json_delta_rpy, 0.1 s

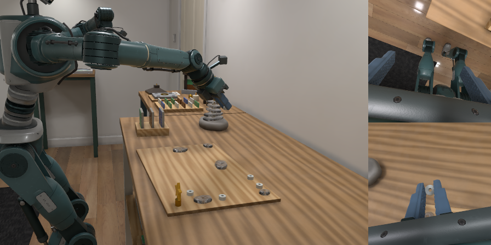R 592 -384 159, 69 12 -71, 17 -98 1, 15. L 309 170 250, 0 0 -100, 0 -100 0, 110. Base. Camera 19 -1359 387, 39 89 -25, 92 -39 2

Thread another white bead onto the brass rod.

{"right": {"position": {"x": 7.9, "y": 20.7, "z": 9.9}, "grip": 0.00}}
